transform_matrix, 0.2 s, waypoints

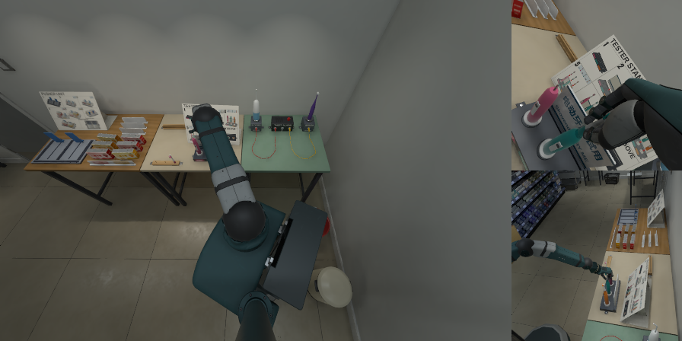R 626 -466 237, 0 0 -100, 76 -65 0, 3, tips 14 36 124, 24 54 126, 6 54 124. Base. Head -64 57. Camera -30 111 1055, 24 -48 -84, -90 -44 0
matrix: 0.654 0.757 0.003 0.626 0.757 -0.654 0.000 -0.466 0.002 0.003 -1.000 0.237; gripper: 0.003; thumb: 0.014 0.036 0.124; index: 0.024 0.054 0.126; middle: 0.006 0.054 0.124
base: 0.000 0.000 0.000
head: -1.114 1.002

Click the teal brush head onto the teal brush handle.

matrix: 0.655 0.756 -0.001 0.625 0.756 -0.655 -0.002 -0.466 -0.003 0.001 -1.000 0.229; gripper: 0.000; thumb: 0.017 0.050 0.120; index: 0.022 0.044 0.122; middle: 0.006 0.049 0.122
base: 0.001 0.000 0.000
